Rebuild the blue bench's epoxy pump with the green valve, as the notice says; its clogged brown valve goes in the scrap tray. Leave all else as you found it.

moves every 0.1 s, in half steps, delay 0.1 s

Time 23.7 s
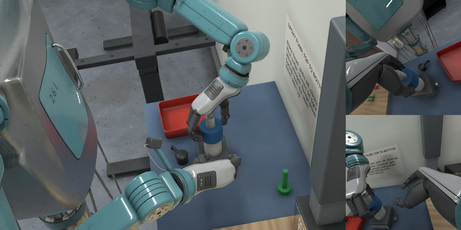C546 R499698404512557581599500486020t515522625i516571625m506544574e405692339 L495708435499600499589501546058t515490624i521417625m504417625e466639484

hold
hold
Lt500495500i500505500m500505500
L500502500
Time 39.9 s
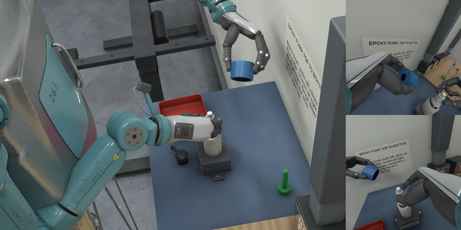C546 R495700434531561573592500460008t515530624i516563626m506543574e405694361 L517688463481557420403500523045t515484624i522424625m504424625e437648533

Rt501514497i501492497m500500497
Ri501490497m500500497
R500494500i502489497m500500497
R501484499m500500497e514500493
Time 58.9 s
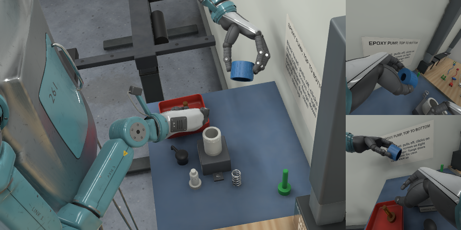C546 R488709449520557580597500476014t515526624i515567625m507543574e418693354 L517688463481557420403500523045t514484624i521424626m504423625e437648533

R551462415500532500500e497498479
R556472413500532500500e499498480
R556484413501532499500e498498485
R558496413501532499500
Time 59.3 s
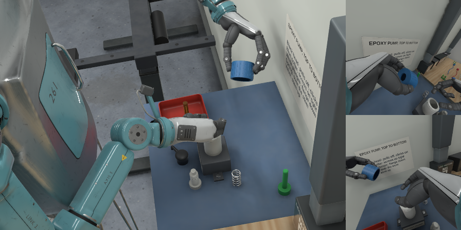C546 R500701431538557573589500454014t515526624i515567625m507544574e418693350 L517688463481557420403500523045t514484624i521424626m504423625e437648533

R561510415500532500500
R564522418500532500500
R565534427500532500500e509500505
R564546434500532500500e525496498
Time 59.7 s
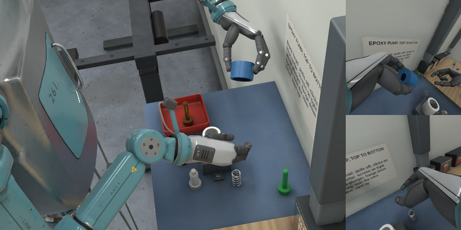C546 R513704414553556563576500436014t515526624i515567625m507544574e418693349 L517688463481557420403500523045t514484624i521424626m504423625e437648533

R560552447500530500500e536494502
R556556464500528500500e543492509
R544546486500520500500e538494518
R530530502499510499500
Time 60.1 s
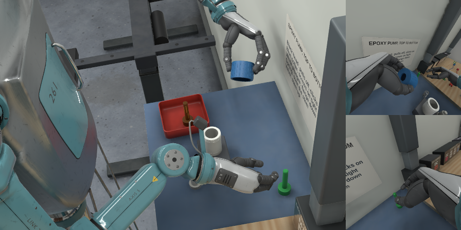C546 R526715404565556551562501421014t515526624i515567625m507544574e426691351 L517688463481557420403500523045t514484624i521424626m504423625e437648533

R516516509
hold
hold
hold
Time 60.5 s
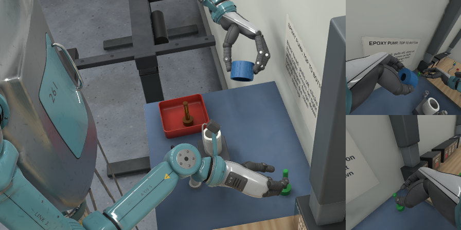C546 R529718405566556550560500420014t515526624i515567625m507544574e428691353 L517688463481557420403500523045t514484624i521424626m504423625e437648533

hold
R504506504
R512512508
R518516513
R521518516
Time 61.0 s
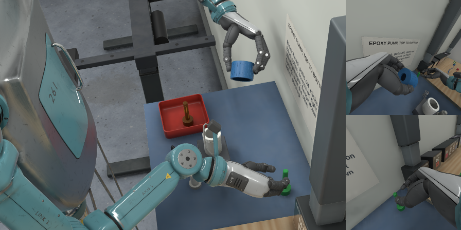C546 R530719406566556550560500420014t515526624i515567625m507544574e430691355 L517688463481557420403500523045t514484624i521424626m504423625e437648533

R518516513
R512510508
R506504502
R501502501
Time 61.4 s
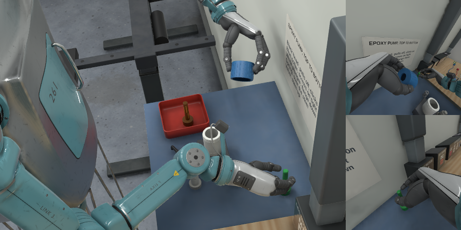C546 R534722408566556550560500420014t515526624i515567625m507544574e432690358 L517688463481557420403500523045t514484624i521424626m504423625e437648533

Lt503478496i499514497m500508498
hold
hold
Rt500504500i500496500
